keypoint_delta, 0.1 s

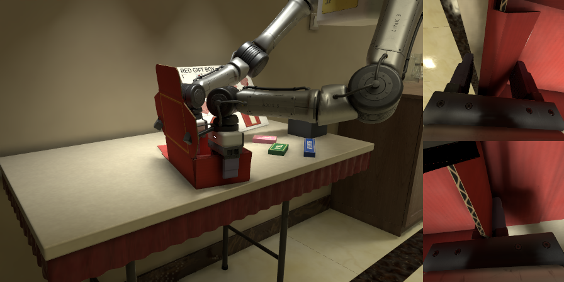R -55 312 1016, 6 100 3, -41 0 91, 3. L 36 299 817, 1 100 -3, -40 3 92, 58. Base. Camera 338, 0 27 96, 100 -1 0

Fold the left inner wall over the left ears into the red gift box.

R501502500499500504503500496 L500503502520500452491496517 B500500500
